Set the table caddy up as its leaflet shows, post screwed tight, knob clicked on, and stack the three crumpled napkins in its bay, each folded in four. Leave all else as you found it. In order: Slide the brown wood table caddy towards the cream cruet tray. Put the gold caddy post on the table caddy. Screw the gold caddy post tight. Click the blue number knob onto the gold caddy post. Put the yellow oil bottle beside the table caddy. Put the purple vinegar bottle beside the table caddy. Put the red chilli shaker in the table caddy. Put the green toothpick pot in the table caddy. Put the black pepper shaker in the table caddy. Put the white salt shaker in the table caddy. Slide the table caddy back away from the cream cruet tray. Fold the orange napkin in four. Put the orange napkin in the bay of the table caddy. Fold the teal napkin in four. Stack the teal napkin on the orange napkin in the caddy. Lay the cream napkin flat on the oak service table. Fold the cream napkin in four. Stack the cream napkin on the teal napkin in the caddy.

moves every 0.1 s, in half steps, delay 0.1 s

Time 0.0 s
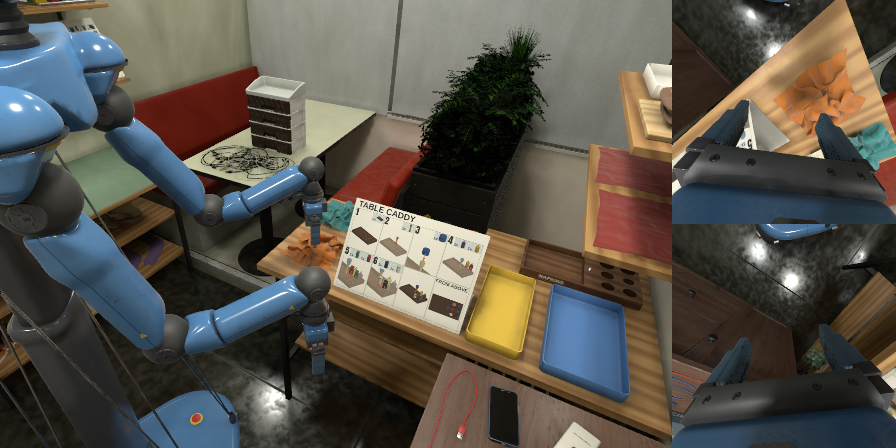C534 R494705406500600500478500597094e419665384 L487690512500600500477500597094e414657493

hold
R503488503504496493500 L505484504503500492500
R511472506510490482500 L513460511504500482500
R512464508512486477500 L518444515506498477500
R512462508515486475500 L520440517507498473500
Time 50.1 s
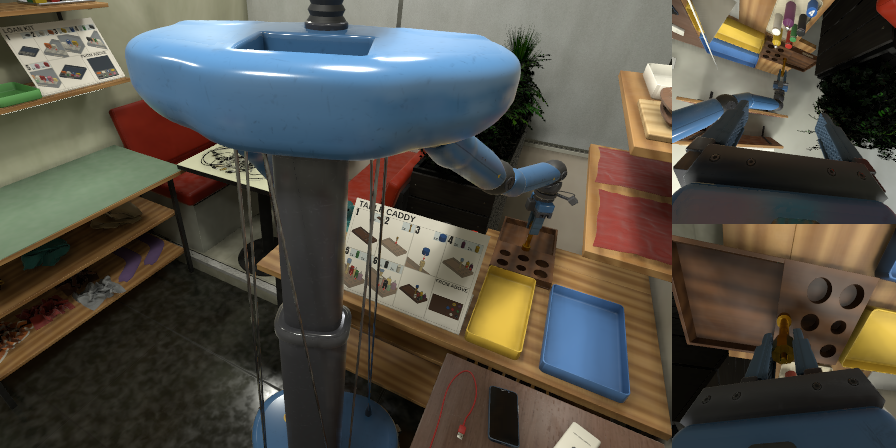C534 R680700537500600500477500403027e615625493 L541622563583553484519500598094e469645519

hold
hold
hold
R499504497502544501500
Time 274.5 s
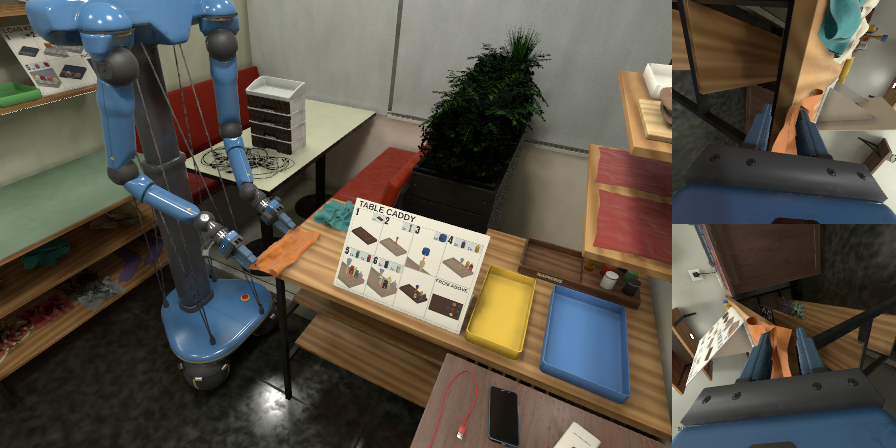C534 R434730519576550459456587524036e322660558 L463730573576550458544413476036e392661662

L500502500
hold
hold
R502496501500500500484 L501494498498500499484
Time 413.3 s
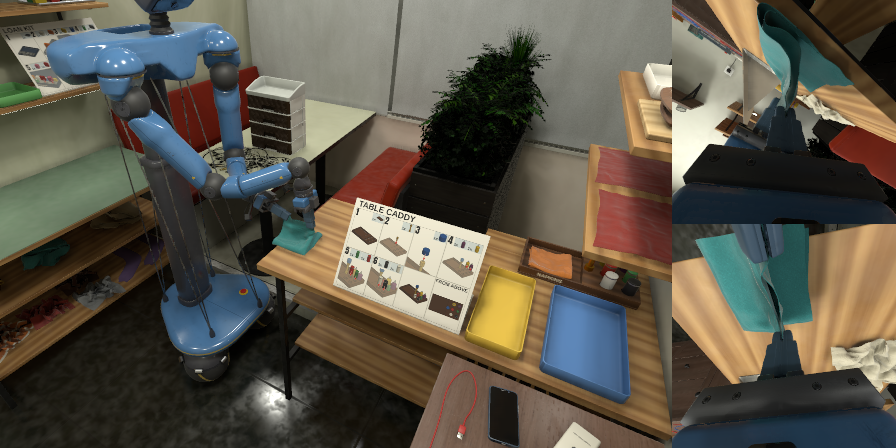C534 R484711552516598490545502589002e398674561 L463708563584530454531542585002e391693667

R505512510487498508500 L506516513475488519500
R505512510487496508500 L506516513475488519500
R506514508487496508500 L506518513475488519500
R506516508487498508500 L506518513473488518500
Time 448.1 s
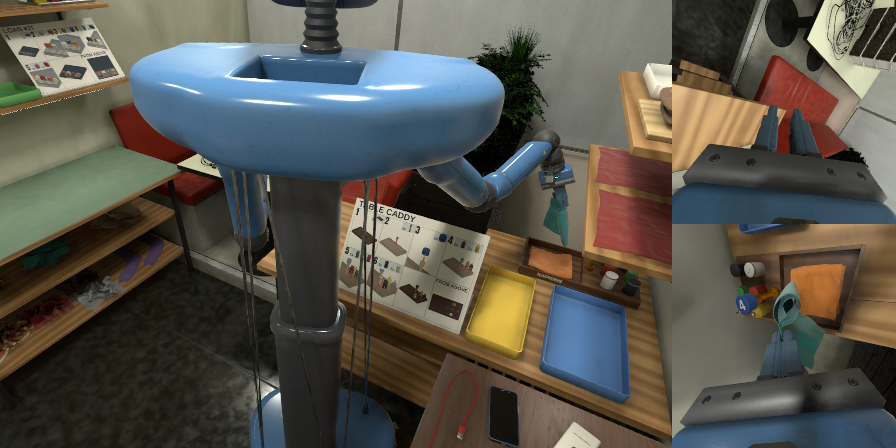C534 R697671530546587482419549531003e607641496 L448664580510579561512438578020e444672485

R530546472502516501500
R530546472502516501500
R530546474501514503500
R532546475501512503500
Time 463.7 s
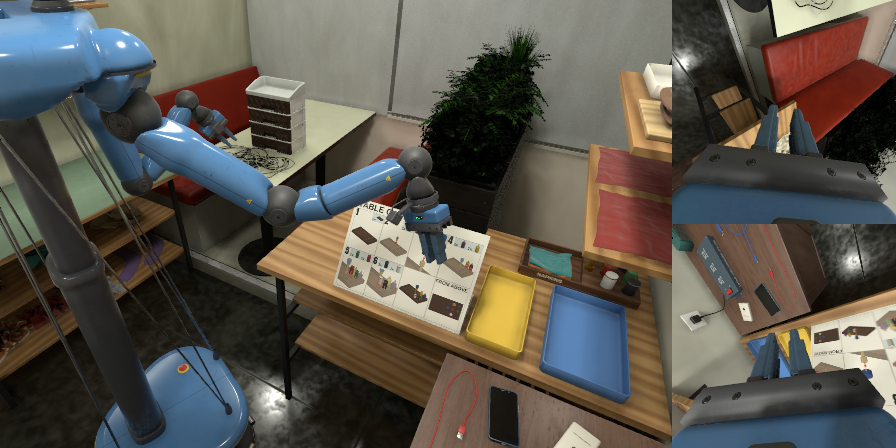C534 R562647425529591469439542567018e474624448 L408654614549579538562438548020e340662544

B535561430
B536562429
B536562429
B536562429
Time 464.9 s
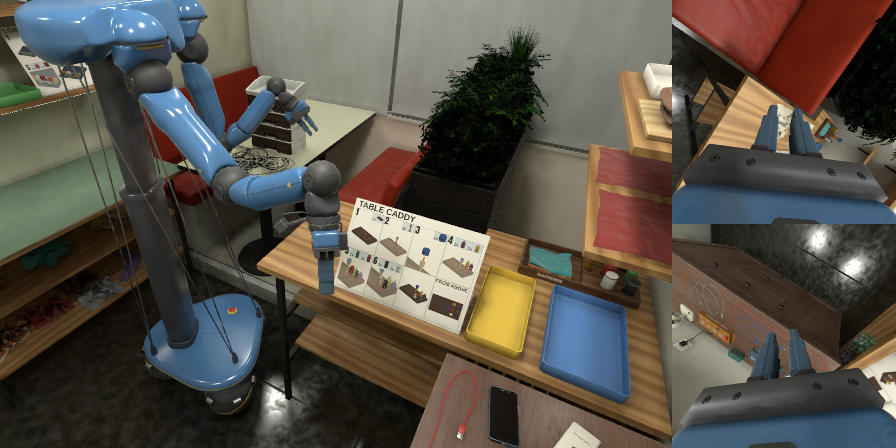C534 R498647400505591458490542590018e440624471 L486654643562579501579438502020e389662628

B526546448
B523542453
B521539457
B519535461
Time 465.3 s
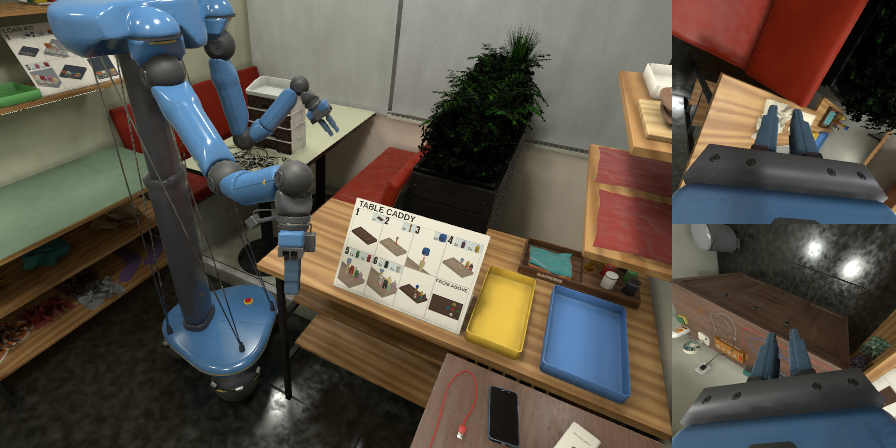C534 R480647401497591458506542591018e433624482 L509655642561579491578438488020e414662645

B516531465
B513526471
B511521477
B509516482
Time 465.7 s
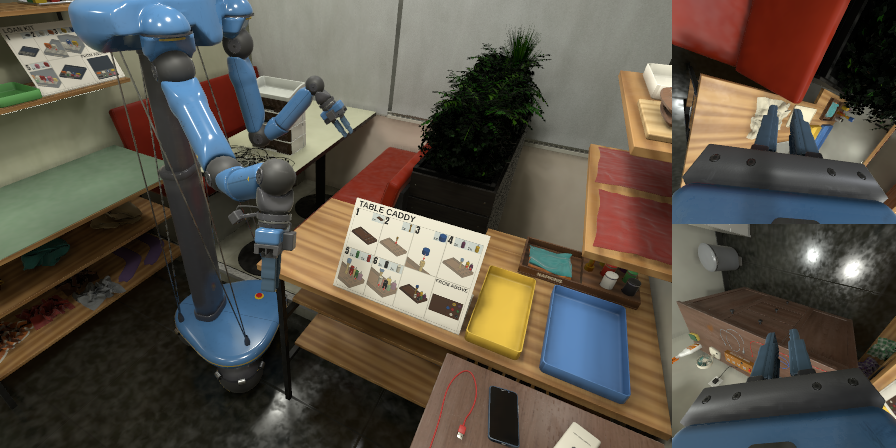C534 R470647402494591458514542590018e431624486 L520655641560579485577438482020e425662651

B506511487
B503506493
hold
hold
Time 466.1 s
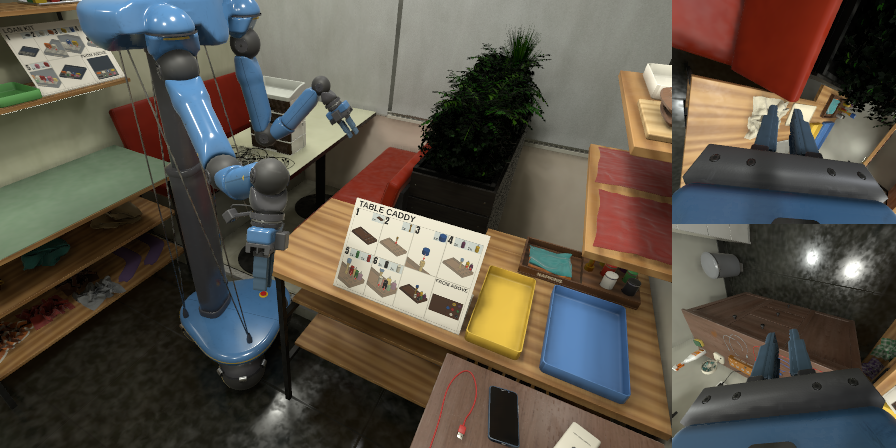C534 R467648403492591459517542589018e430624489 L525655639559579483576438479020e431662654

hold
hold
hold
hold
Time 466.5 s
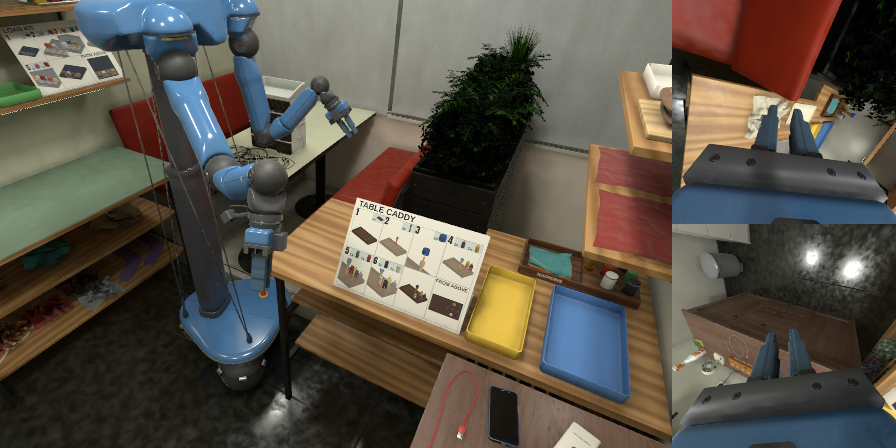C534 R466648402492591459517542589018e430624489 L524654639560579484576438479020e430662654

hold
hold
R493512540498488499500 L500508487499498504497
R488524578496476499500 L501520473499496510500
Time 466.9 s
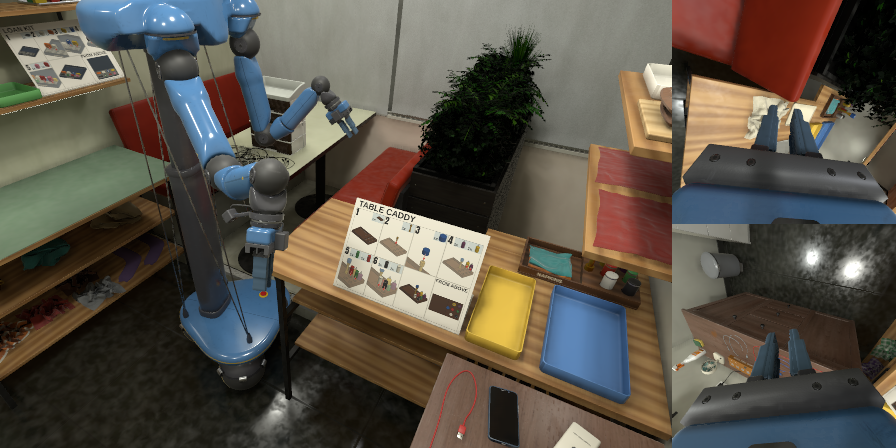C534 R466648406494591458513543590018e429628491 L524655638559579484577439480020e431662653

R489530595494472500500 L501524471498496512500
R493528597494470500500 L503524473498496512500
R497530598496470499500 L503524473498496512500
R499532597496470499500 L503524472499496510500
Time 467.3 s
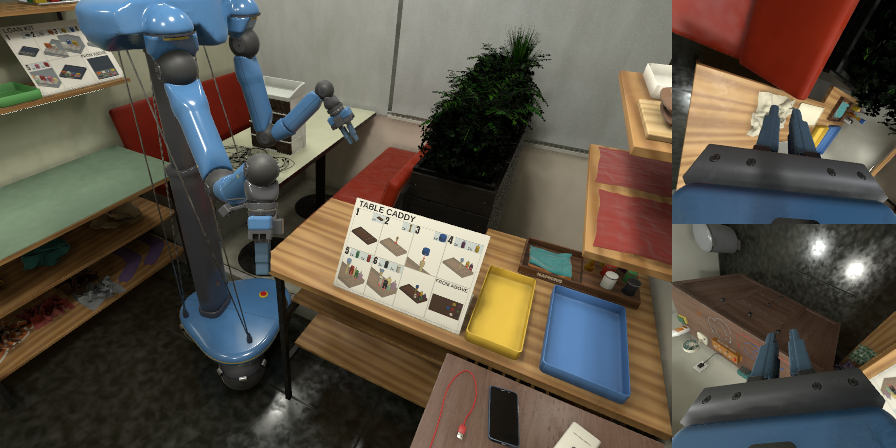C534 R464654424503589454496546589018e423642504 L525660632552584485582446483017e433662652

R503532596496470501500 L504524470499496510500
R503532596496470501500 L504524470498496512500
R505532597496470499500 L501526471498496512500
R508532596496470499500 L501526473498496512500
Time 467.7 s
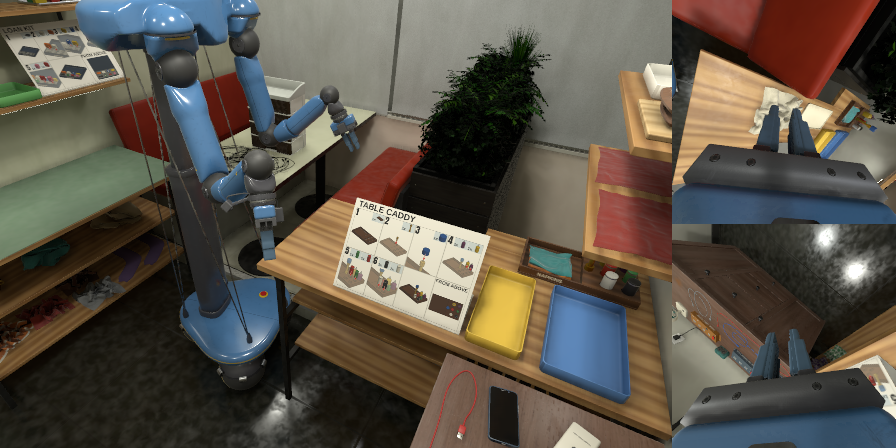C534 R465661445514587452477550584018e414654520 L526666626545588485587453486017e436661650

R510530596496470499500 L503526473498496512500
R510530596496470499500 L503526473498496512500
R510530596497472501500 L502526475498496512500
R512532597501476503500 L505526474497496514500
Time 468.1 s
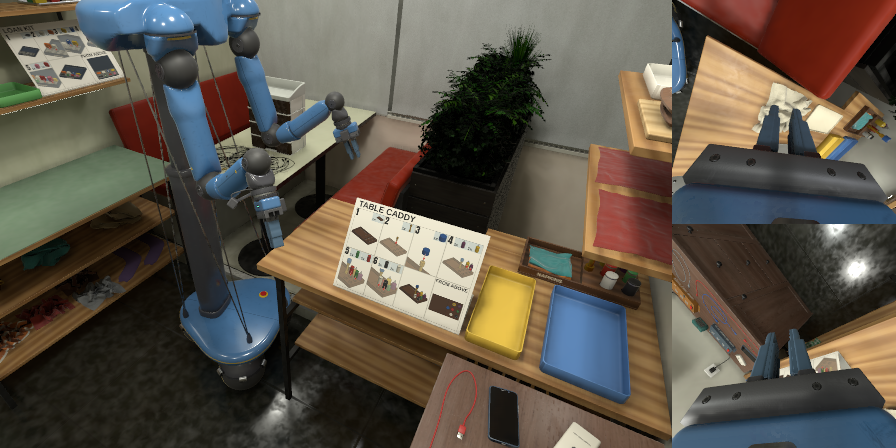C534 R466668466525585454459552575018e403661537 L526672620538592485591461490017e439660648

R516532596505478504500 L503526473497496514500
R519530595507478504500 L502526475498496512500
R523530594505478504500 L503526478499494510500
R525530595505478504500 L503526480501492511500
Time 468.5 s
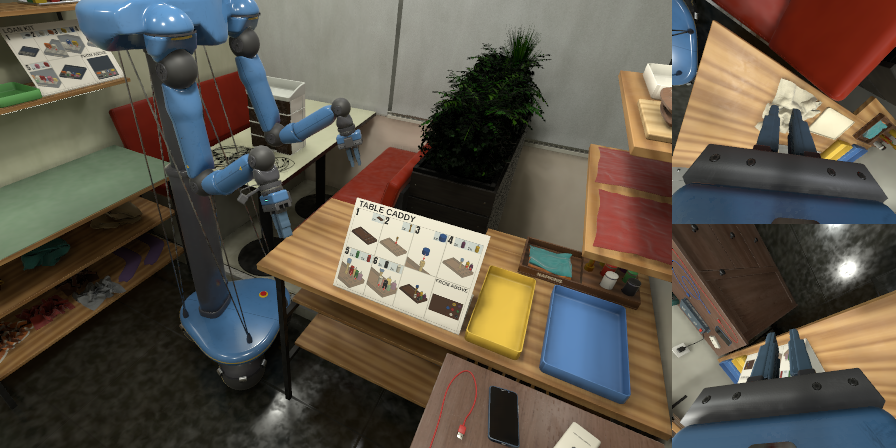C534 R471675490531587462444549567018e393663548 L527679613528595485595471494017e443659646

R529528594505478504500 L504526480501490509500
R533528591505480504500 L508526482502490507500
R537530591507478504500 L510526482502490507500
R542530588507478504482 L512526483502490507483
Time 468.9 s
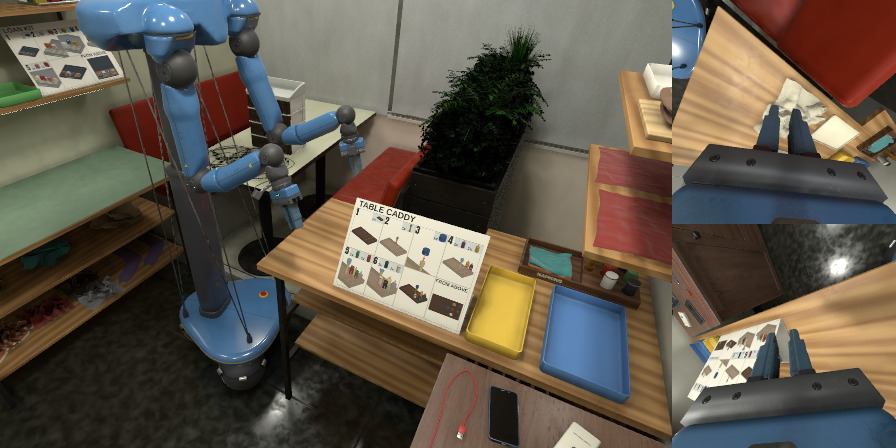C534 R478682511533590470432544558018e389663550 L529685609523597489597477501017e446657643

R547532586505476504500 L511526485501490509500
R552532583507476504500 L513526485501488509500
R555534580509484510500 L515526486502488507500
R557534574510494514500 L517526487502490507500
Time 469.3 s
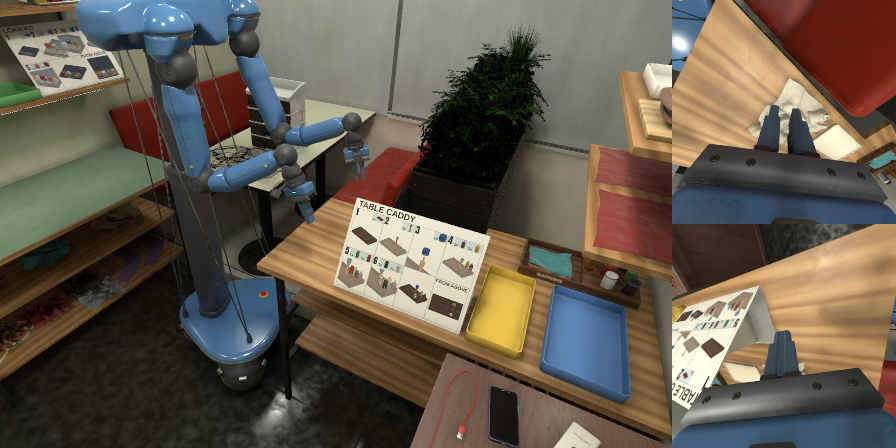C534 R487688527533592479422540549000e392663550 L531690606518598491598483508009e450656641

R563532570511496516500 L519526487502490507500
R566532567511496516500 L519528487502490507500
R569532563511498516500 L520528490502488507500
R571530560511498516500 L520526490502488507500
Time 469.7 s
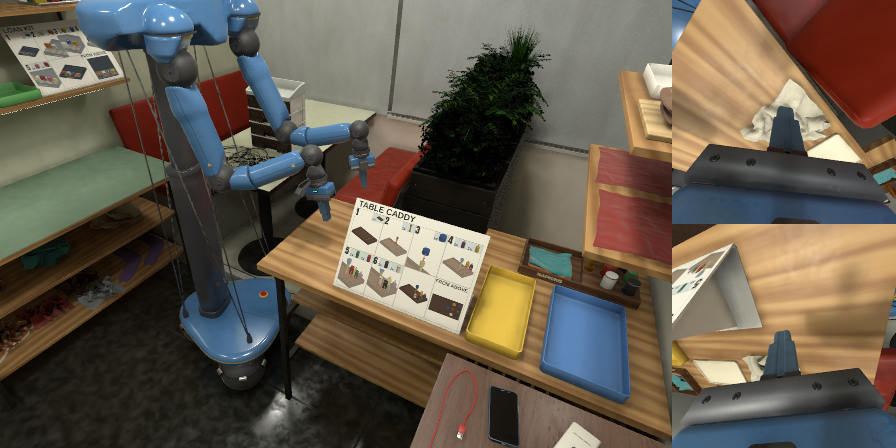C534 R501696543522597486417526549000e409661551 L535696604513599494598488516000e455653638

R574528557509496516500 L520526490502490507500
R575526553510496514500 L520526492501490509500
R576526549510498514500 L522526492502490507500
R574526542510498514500 L521524494502490507500
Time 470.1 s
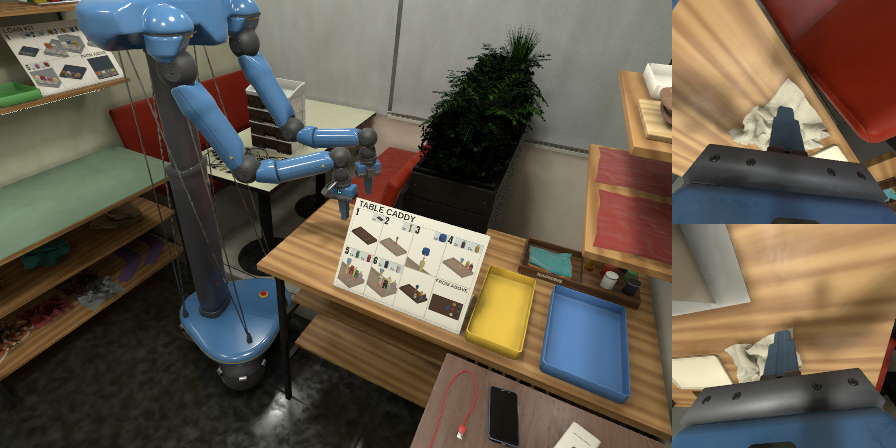C534 R519703557508600495413510549000e435650554 L541703601506600497597494525000e464648635

R548514527 L512514496
R516502508
hold
hold
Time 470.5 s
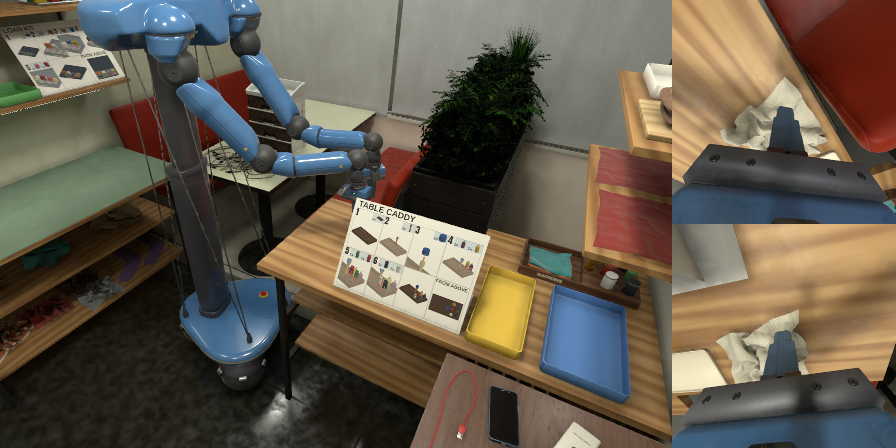C534 R526706560504600497412505548000e443644555 L543705601504600497596496527000e466646634

hold
L500500500500498500500
R502506501 L502506501
R502518501e502516501 L502518501e500516500
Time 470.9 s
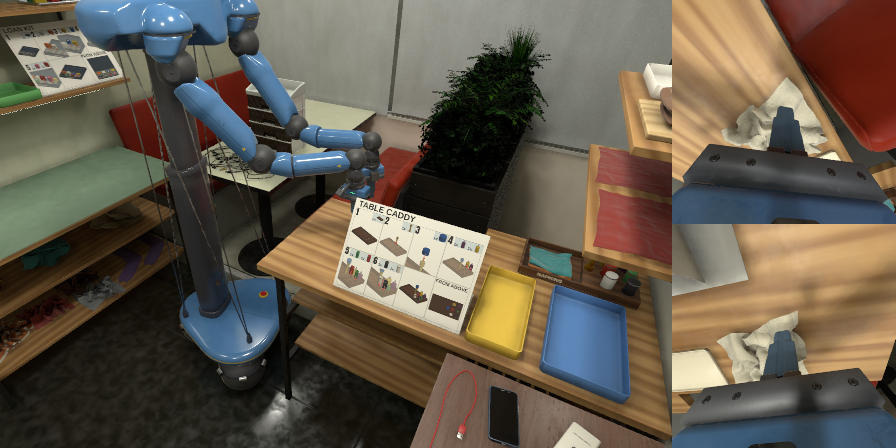C534 R525705560505600497412506548000e443645555 L542705601505600498596496528000e466646634

R500532500e502534501 L500532500e500534500
R498540499e500542500 L498540499e500542500
R498536499e500540500 L500536500e500540500
R500526500e502532501 L500526500e500532500
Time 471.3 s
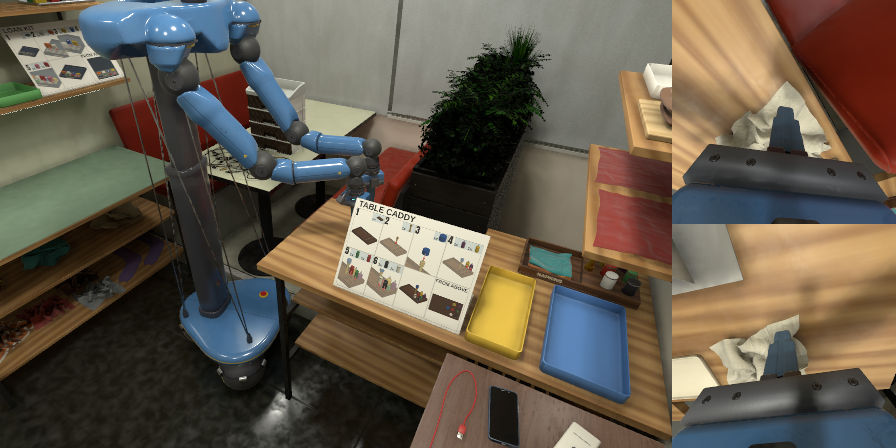C534 R526713560505600497412505548000e443650555 L542713601505600498596496528000e466652634

R500512500 L500510500
hold
hold
hold
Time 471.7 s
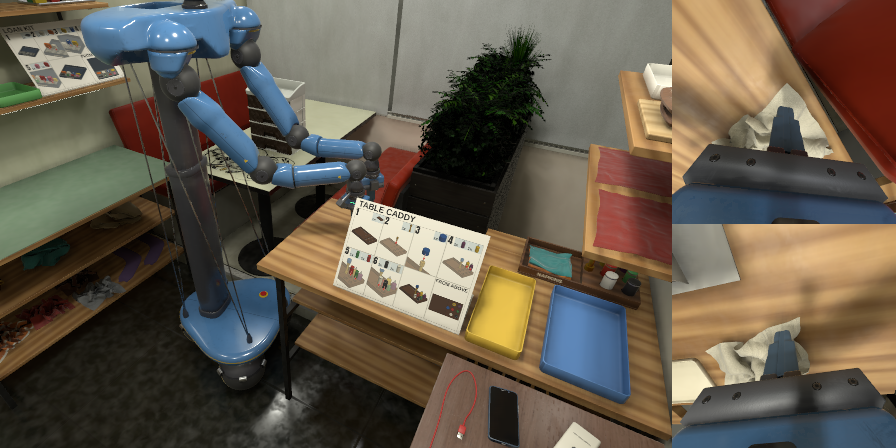C534 R526715560505600497412506548000e443655555 L543715601505600498596496528000e466656634

hold
R502520501501500504500 L503524497501508503500
R506540500504500508500 L509546492503516505500
R508542501504500506500 L511548493504518506500
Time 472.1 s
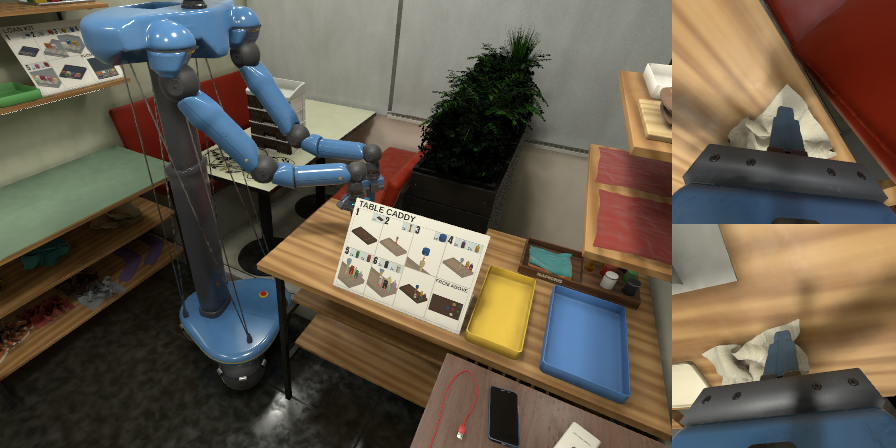C534 R526718560503600498412503548000e444654555 L543719600503600498597497524000e467655633

R506538500503500505500 L511540493503514505500
R502532501 L504530495501508503500
R499524502 L498522499
R496520501 L497518501
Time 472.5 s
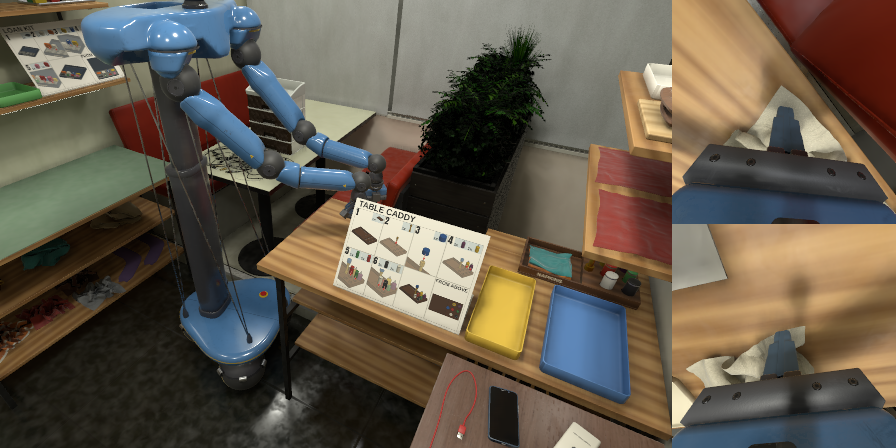C534 R527727560499600500412500548000e449649555 L545727599500600500599500516000e473650630

R497514501 L497512501
R500508500 L500506500
hold
hold
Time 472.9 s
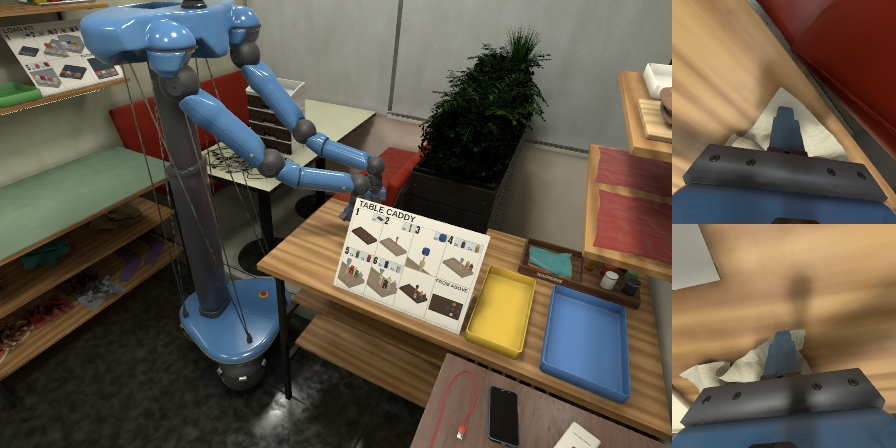C534 R527729560500600500412500548000e450648555 L544729599500600500599500516000e474649630

R484504499 L482504502
R463504498 L467504504500502500500
R450504498 L458506505500504500500
R448504497 L454506504499504502500
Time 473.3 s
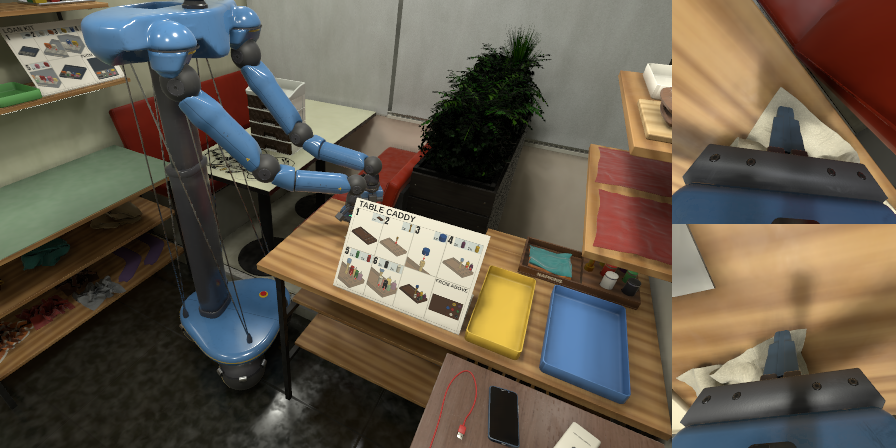C534 R522729560500600500412500548000e445653555 L541729600501600500599499515000e470652631

R451504496 L454506504
R453504495 L459506503501502503500
R453504495 L461506504502504501500
R453504497 L458506505500504500500
